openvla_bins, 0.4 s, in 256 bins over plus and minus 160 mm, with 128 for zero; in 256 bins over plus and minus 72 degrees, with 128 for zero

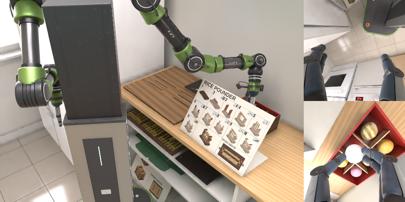R 508 29 1478, 1 82 57, 17 -56 81, 35, tips 0 -28 145, 12 25 146, -12 25 147. L -470 60 1478, -1 67 74, 12 74 -66, 126, tips 0 75 145, 12 -74 147, -12 -74 147. Base. Camera 987, -2 -83 -56

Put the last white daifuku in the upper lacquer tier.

128 128 128 128 128 128 41 128 128 128 128 128 128 128 128 128 128 128 128 128 128 128 255 128 128 128 128 128 128 128 128 128 128 128 128
